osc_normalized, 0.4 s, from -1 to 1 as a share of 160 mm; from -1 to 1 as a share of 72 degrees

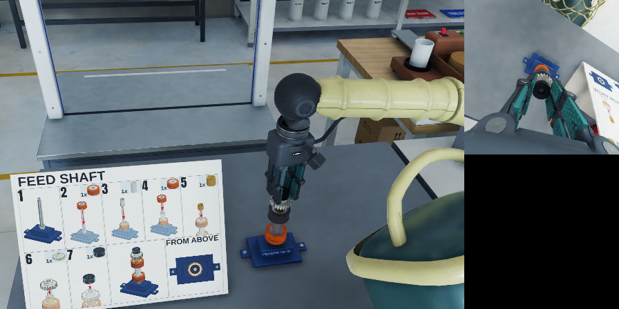R 520 -248 207, 1 0 -100, 28 96 0, 29. Base. Camera 42 306 850, 60 -51 -61, -62 -78 4

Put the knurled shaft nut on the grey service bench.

[0.000, 0.001, 0.041, 0.000, 0.000, 0.000, 0.64, 0.000, 0.000, 0.000]
